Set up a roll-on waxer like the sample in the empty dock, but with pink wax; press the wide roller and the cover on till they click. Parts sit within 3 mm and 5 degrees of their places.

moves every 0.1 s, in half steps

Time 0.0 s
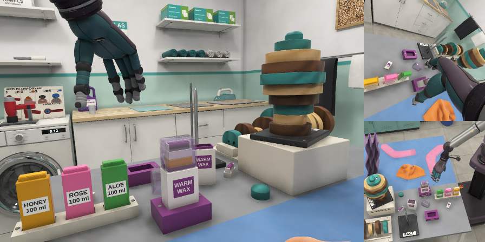C510 R467505348500600500530500595096t515488623i521606624m504606625r487607622l472604602e400402285

R500500498
hold
Ri501500500r500489501l500498501
Ri502500500m501500500r500458494l502476507
Ri502500500m502500500r502437467l506446496
Rm502500500r503451448l507440468
Rl505463455
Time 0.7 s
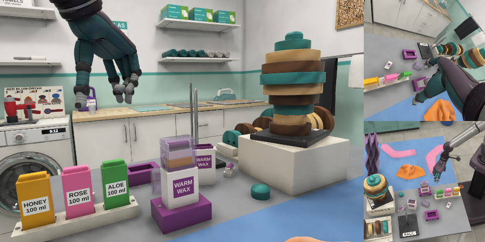C510 R467505348500600500530500595096t515488623i523605624m506606625r489542590l477549597e400402285

Rl501490466
Rl500500486
Rt500501500i500499500m500499500r500500495l500501494
R508502508500498500500t500512501i500485501m500488500
R520510522500496500500
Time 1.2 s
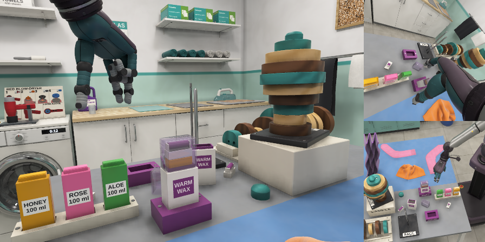C510 R467505348500600500530500595095t515491624i523600625m506603625r490540567l479539560e400402285

R540520544500492500500t500514501i501487500m500488500
R558530566500486500500t500512500i501496500m500488500
R572536583500482500500t500506500i500495500m500489500
R581542593502478500500t500505500i500495500m500495500
R586544598502476500500t500504500i500498500
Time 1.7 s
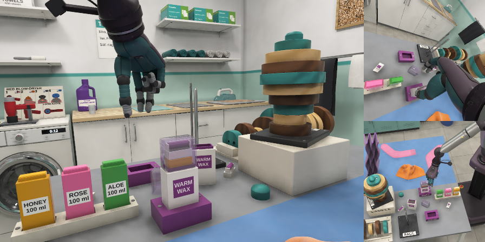C510 R479512362499600499520501598063t515507624i524586625m506584625r490540566l479539560e416409298

R587546600502476500500t501515499i500494500m500495499r500501498l500500498e603574575
R587544600502476500500t500504500i500497500m500497500r500500499l500500499
R587544600501474498500t500511499i499492500m500493499r500500498l500500498
R586546598501476498500t499493500i500502500m500502500r500500501l501500501
R584552597501476498500t500493500
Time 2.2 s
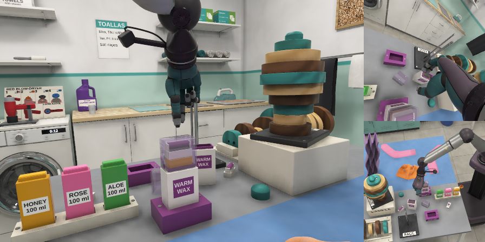C510 R499522384500600499501501600046t515518624i523579625m506579625r490540565l479539558e437427315

R574554585502480500500l500500501
R562556569502484500500e566618543
R543550547
R523538527502496500500
R509524512
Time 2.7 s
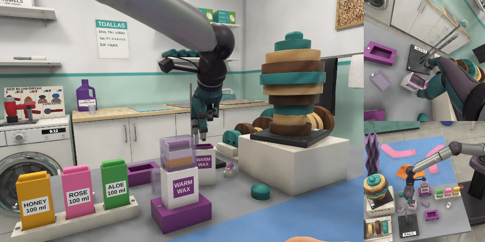C510 R511533398499600500490500600058t515510624i524583625m506583625r490540566l478539559e450449324

hold
hold
hold
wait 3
R497496497
hold
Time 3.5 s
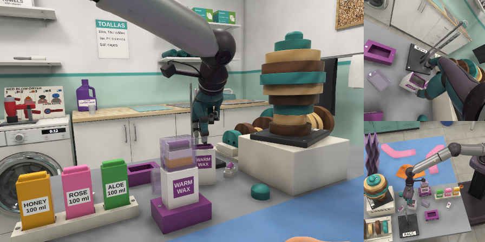C510 R512534398500600500490500600058t515510624i524583625m506583625r490540566l478539559e450451325

R497496497
hold
hold
R498510499t500503500
R498524499t500507500i500497500m500498500r500500499
R496540499t500502500r499500500
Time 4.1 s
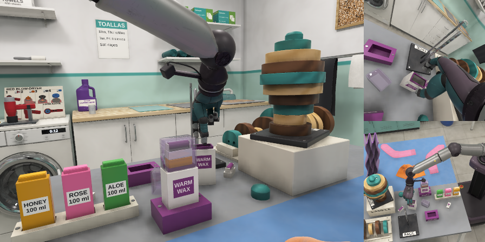C510 R512536398500600500490500600055t515513624i524583625m506583625r490540566l478539559e451451325

R496544499t500506500i500497500m500497500
R495540497t500498500i500499500m500499500r500500501
R495530497
R498516499i500501500
hold
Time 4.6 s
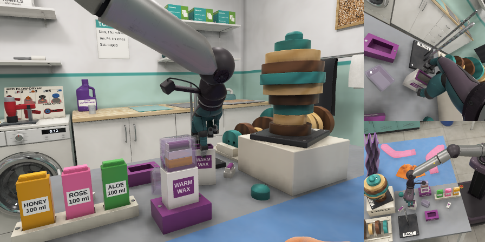C510 R511544398500600500490500600052t515513624i524580625m506581625r490540566l478539559e452455326

hold
hold
R500502498t500506500i500494500m500495500
R500504498t500512500i500488500m500489500
Ri500488500m500489500
Rt500508499i500496499m500497499r500500499
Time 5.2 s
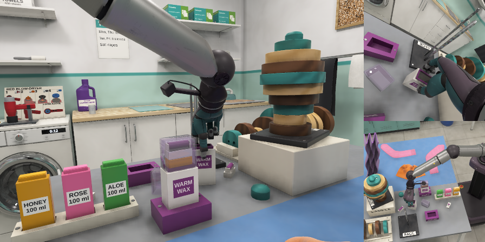C510 R511545398500600500490500600035t515521624i524572626m506572625r490540566l478539559e452456326

Rt502521494i499492497m500493497r500500497l501500498
R500496498t503534488i498485496m500486495
R500478500500498500500t504535487i498482495m500483494r500500497l501501497
R498456499501496498500t504535486i498479494m499481493r500500497
R496426499503492497500r500500497l501500498e493468487
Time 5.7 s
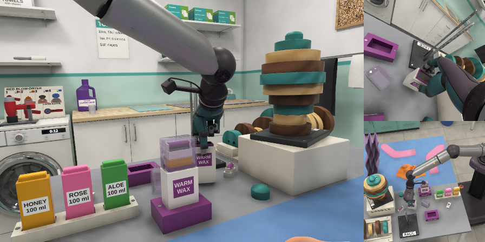C510 R512542398500600500489500599032t515525624i524572625m507572624r490540562l479540556e452455326

R489406499505488497500t503533488i497481495m499482494r500500497l500500498e489458482
R467396502506484499500t503530489i498483496m500484495r500500497l500500498e481444480
R439402505508480498500t503528491i498485497m500486496l500500498
R407428509508478498500t502525492i499486497m499488496r500501497l500501498
R387458511508476498500t502522494i498488497m499489496l500501498
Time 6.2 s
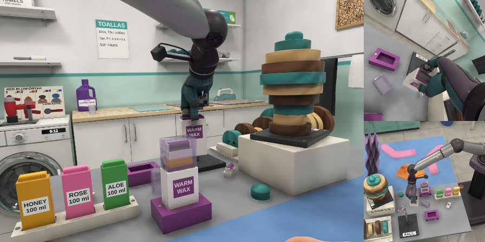C510 R503523400502600505477495597032t515524624i524571625m506572625r490540558l479540553e446441321

R375486512508476498500t502519495i499490498m499490497
R373502513508476498500t501517496m500491498r499501499l500501499e461450485
R375516512508478498500
R383528510508480500500m500491497r500502499
R403538508506486501500t502519495
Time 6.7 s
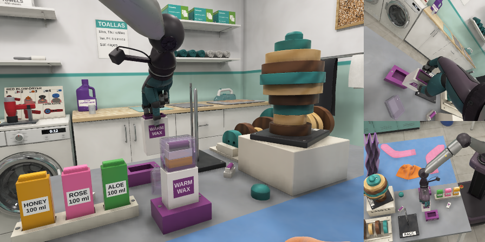C510 R477524403502599511461490592033t515523624i524571625m506571625r490542556l478542551e437431319

R425544506504490501500
R455540503
R477532499t502521495
Rt502522494i498490497m500491497
R498506499
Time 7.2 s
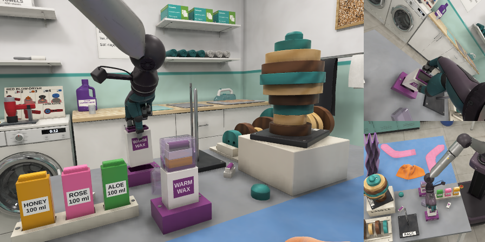C510 R467532404501599513457489590033t515523624i524571625m506571625r490543556l478542551e437431320

hold
Rt502523493i499489497m499490496
Rt502524493i499488497m499489496
Rt502525492
Rt502526492i499487497m500488496
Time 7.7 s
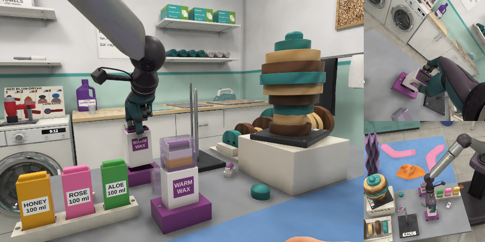C510 R467532404501599513457489590033t515523624i523571625m506571625r490543556l478542551e437431320

hold
hold
R499506496501500498500t502525492m500489496
R499514496501498496500
R499516496t502523493i499488497
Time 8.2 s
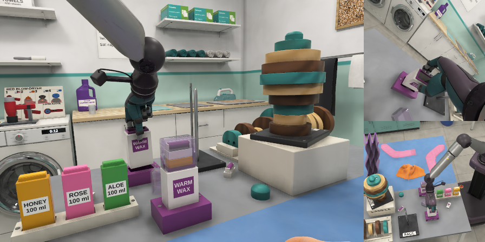C510 R468534404502599513457489590032t515524624i524571625m507571625r490543556l478542551e437431320

R497512497
R497508495
R496504493
R498502499494500499500
R498502509486500501500
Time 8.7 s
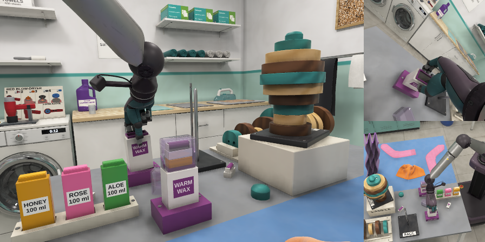C510 R467536404503599513456490589033t516523624i524571625m507571625r490543556l478542551e438432321

R500508516480500501500
R500514518480500501500e489528540
R501520514486500501500
R502524508
R500524502
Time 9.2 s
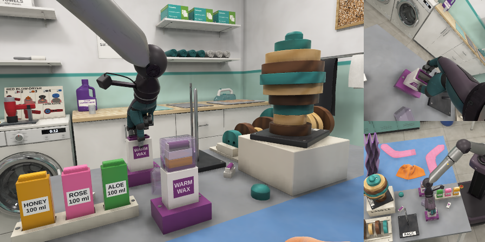C510 R468539407501600501456500590033t516523624i524571625m507571625r490543556l478542551e436437327

R500520500
R500514500
R500508498
R500504498
hold
hold
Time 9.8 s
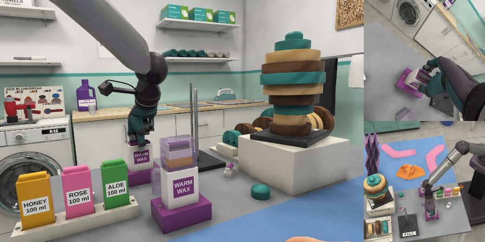C510 R468543407501600501456500590033t516523624i524571625m507571625r490543556l478542551e437439328

R498480499t500512497i499494499m499494498
R497460495t500501500i500500501m500499500
R491432480t500498500i500502500m500502500
R485420454t500496500i500504500m500504500
R473424424t500490500i500510500m500511500r500499502l500499501e469424440
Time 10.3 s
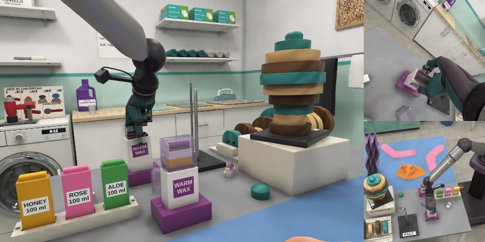C510 R466534404501600501456500590038t516520624i524573625m507573625r490543556l478542551e433432325

R465442399498502500500t500488500i500511500m500511500r500497503l500500503e468422428
R459464384t500492500i500507500m500507500r500498506l500499503
R455478377499500502500r500499504l501497504
R455488375i499500500l501498504
R454492373r500500502l501499503
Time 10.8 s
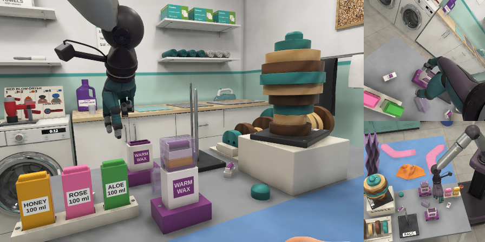C510 R458526381501600501457500590059t515510624i524583626m507583625r490540562l479539556e426417309

R455496375
R455502377r500500502l500500502e467462434
R461512392r500500502e479474448
R470522413499500502500r500500502e489486464
R480526443r500500502e500496484
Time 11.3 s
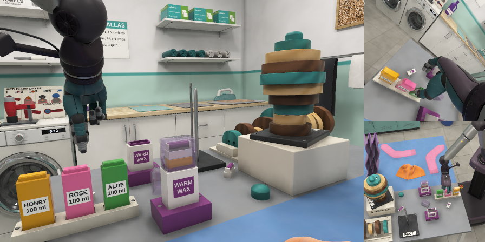C510 R449527357501600501457499590059t515510624i523583626m507583625r490540565l479539559e419409296

R488524468e507502494
R495516487
hold
hold
hold
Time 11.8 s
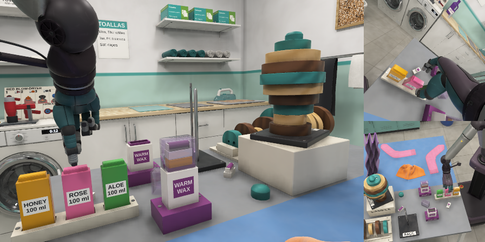C510 R447530353500600500457500590059t515510624i523583626m507583625r490540566l479539559e420410296

R500498498
hold
hold
hold
R501500498
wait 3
R500518498t500506500i500494500m500494500
R502538500t500504500i500498500m500498500
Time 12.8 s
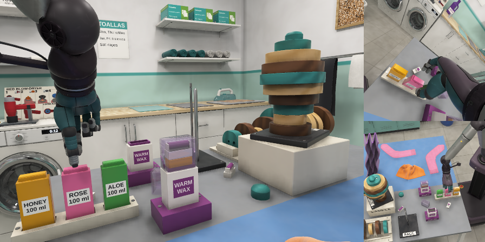C510 R448532353500600500457500590053t516512624i523580626m506581625r490540566l479539559e421410296

R502548500t500517498i500493499m500493499r500500498l500501499
R502544500t499504500i500495500m500495500r499500500l500500501
R500528498t499503500i500495500l500500501
R500514498t500501500i500499500m500499500r500500501
Rt501517497i499492499m500493499r500500498l501500498
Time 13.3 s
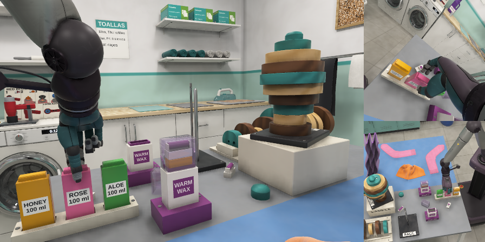C510 R448539353500600500457500590038t515522624i523574625m506575625r490540566l478539560e427414299

R500500498t500499500i500499500m500500501r501500500l501500500
Rt501507499i500494499m500495499r500500499l500500499
Rt500492502i501503501m500502501r500500501l500500501
Rm500501500
Rt499503501i500491501m500490501
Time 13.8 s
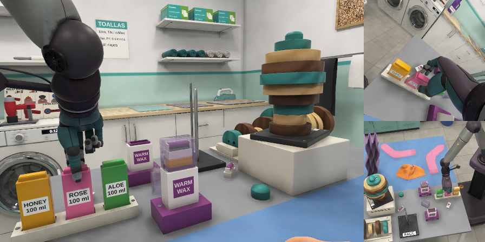C510 R448539353500600500457500590035t515522625i524573626m507573625r490540566l479539559e427414299

R498500499t500505500i500488500m500488500
Rt500506500i500492499m500493500
Ri500496499m500496499
R498500499t501513497i499493498m499495498r500500499l500500499
Rt502524492i498487496m499489495r500500497l500500497
R498488499t503531487i497484494m499486493l501500497
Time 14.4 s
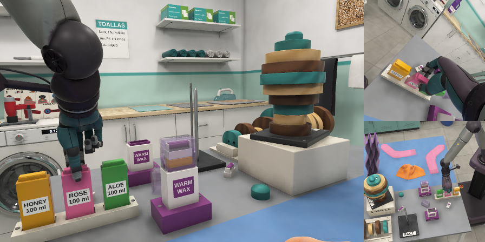C510 R448539353500600500457500590018t515529624i524562626m506562625r490540565l479539558e427414299

R499466496t503528489i498485495m500487494r500500497
R499434496t503526490r500500497l501501498
R499404496504500499500t503525491m499487495l501500498
R500380498506500499500t503523492i497487496m499488496r500500497l500500498
R500366500508500500500t502521493i497488496m499490496l500500498
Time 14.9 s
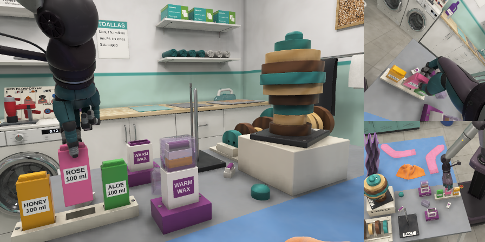C510 R448525353500600502457498590017t515529624i524561626m507562626r490540560l479539555e417408294

R506368515508500500500t502518494i498490496m499491496r500501497l500500498
R516380541511500501500t502515496i499491497m499492497l500501498
R531408575511500501500t502514496m499493497e500500500
R542444603513500501500r499501498l500501499e536514528
R548476620513500501500t502515496l500501499e560526549
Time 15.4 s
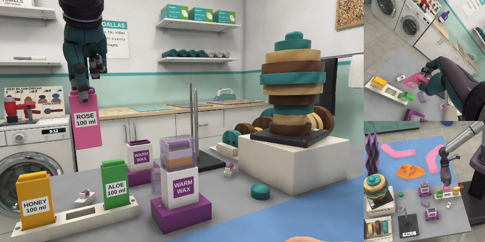C510 R452502364500600509457492590018t515528624i524561626m506562626r490541557l479540552e410405290

R550498628512500499500t502517495m500492497r500501499e569536563
R551510630512500499500t502518495i498490497r500502499l500501499
R550516628512500499500
R545522617510502500500
R539528600508502500500t502517495i498491497
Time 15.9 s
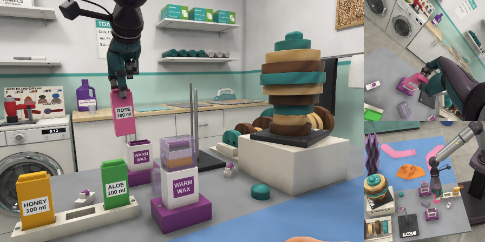C510 R464504392500599517457485589018t515529624i524561626m507562626r490543556l478542551e425415305

R528530573
R517528545504500499500
R507520521
R501510506
R500504500
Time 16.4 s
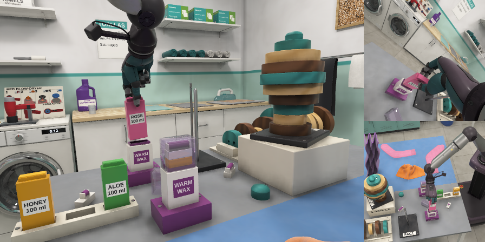C510 R468509402500598519457483589018t515529624i524561626m507562626r490543556l478542551e430421312

hold
hold
hold
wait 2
R499504502502500500500
R499512504504502499500
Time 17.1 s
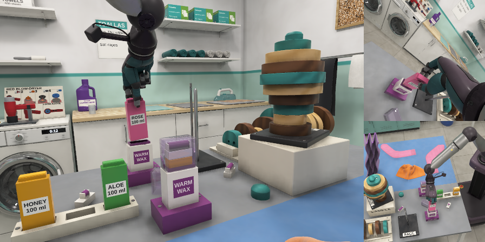C510 R468510402500598520457482589018t515529624i524561626m507562626r490543556l478542551e430421313

R499514504
R498512500
R499506494502500500500
R496504493500500500500
R499500502489500499500
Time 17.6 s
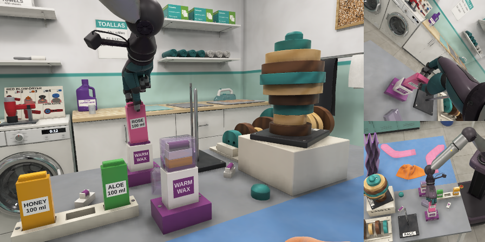C510 R468513402501598521458482589018t515529624i524561626m507562626r490543556l478542551e431422313

R498500517479500499500e493514531
R498502527473500500500
R498506527473500500500
R499508521479500499500
R499510513487500499500
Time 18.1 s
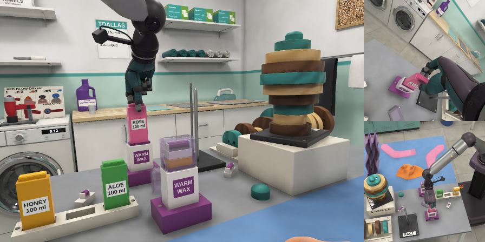C510 R468514407501600504457497590018t515529624i524561626m507562626r490543556l478542551e430426321

R499508506
hold
hold
hold
R498514499
R500532498
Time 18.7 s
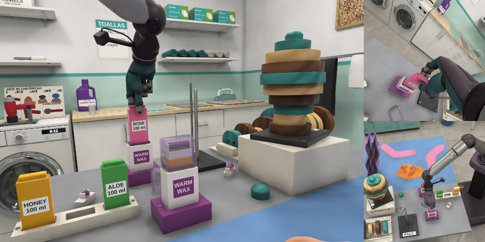C510 R468516408501600502458498591018t515529624i524561626m507562626r490543556l478542551e430428323

R500554498
R500568498
R500572498
R500570498
R500556500e521528511
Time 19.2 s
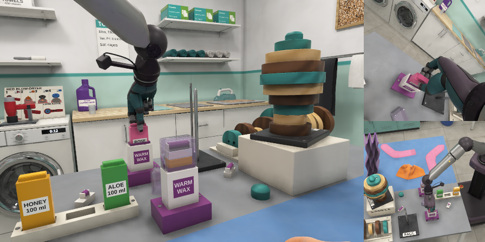C510 R468529408501600502458498591018t515529624i524561626m507562626r490543556l478542551e433433326

R498542499
R500524498
R500512498
hold
hold
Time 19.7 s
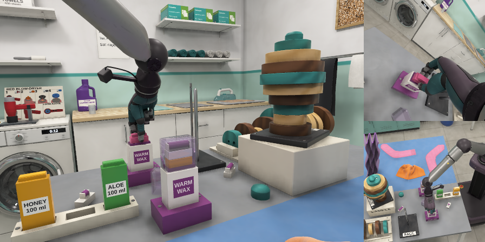C510 R468535408501600502458498591018t515529624i524561626m507562626r490543556l478542551e436435327

R500482498t502512497i499494498m499494497
R500462498500502500500t500504499i500498499m500498499
R504448493502512501500t500499500i500501500m500501500
R511446487507524504500t500497500i500503500m500503500
R520456483512536505500t500495500i500505500m500505500
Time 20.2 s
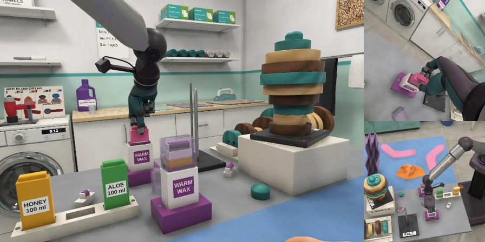C510 R469529407500600503463497593022t515526625i524563626m506564626r490543556l478542551e433431324

R530466480514542505500t500488499i500514499m500515499r500498504l500498504
R534476481514546505500t500492500i500511500m500512500l500499503
R541484482512548505500t500496500m500507500r500498507l501498506e503478468
R543490483512548505500r500500504l501500503
R543492483510548506500m500499500r500500504l500500503
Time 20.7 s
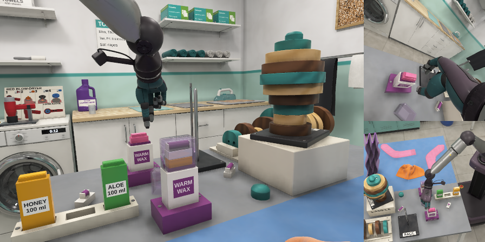C510 R476523404499599513496487599044t515517624i524576626m506577626r490541562l479540556e432425317

R544496485509548504500l500500502
R544498487509548504500r500500502
R546500487509548504500r500500502
R546504487507548504500l501500501
R547506488507548504500r500499501
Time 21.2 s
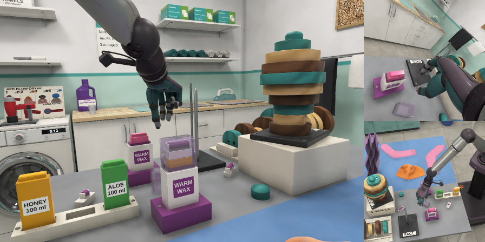C510 R486523402501598520531481593043t515518624i524576626m506576626r490541566l478540559e433424314

R547508490505548505500
R547510490505548505500l500499501e510508500
R548510492505548505500
R548512492505548505500
R548512494505548503500
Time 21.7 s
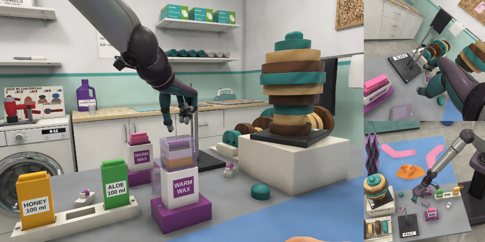C510 R497526400505597523563479575043t515518624i524576626m506576626r490540566l479539560e434425315

R547516497505550503500
R547518497505550505500
R545520499503548505500
R545522497504548507500
R545522499504548507500
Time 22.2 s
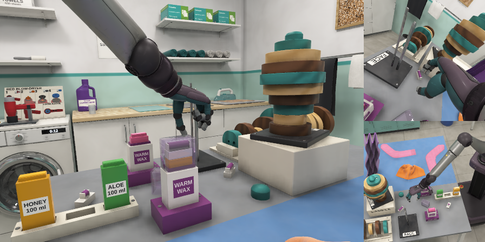C510 R507530400509597523586480547043t515518624i524576626m506576626r490540566l479539560e437430319

R545524499504548507500
R544526504504548507500
R542528504504548509500
R540530504506548509500
R538530505506548509500
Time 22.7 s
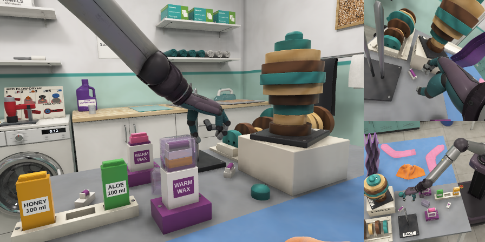C510 R517536400511597523598486513043t515518624i524576626m506576626r490540566l479539560e441439325

R537532507507548511500
R537534509509548512500
R535536510509546512500
R533538510511544512500
R532540513511540512500
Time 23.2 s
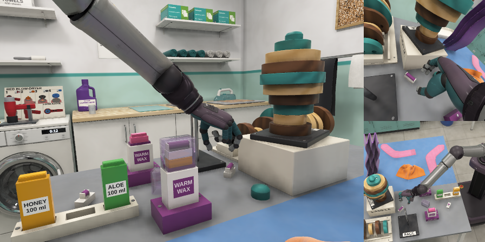C510 R525544402511596525597495478043t515518624i524576626m506576626r490540566l479539560e445453331

R531542515511534510500
R524536513508522506500
R515528511
R508516506
R505510503501500498500
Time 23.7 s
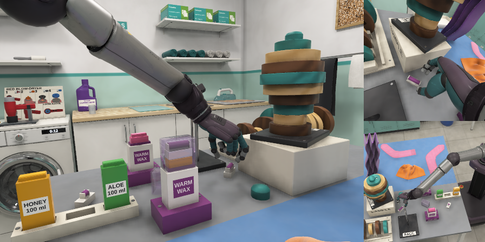C510 R530551405511595528593501463043t515518624i524576626m506576626r490540566l479539560e448465335

R502506501
hold
hold
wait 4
R498496499
hold
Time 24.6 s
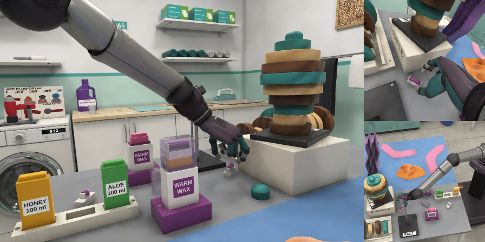C510 R531552406512595529593500463043t515518624i524576626m506576626r490540566l479539560e448467335

hold
R498498499
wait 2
R499512502t500503500i500498500m500498500
R500528508t501511499i499494499m500494499r500501498l500501498
R501544512t500505499i500497499m500497499r500501500l500500499
R503550514t501512498i499493499m500494498r500500498l500501498
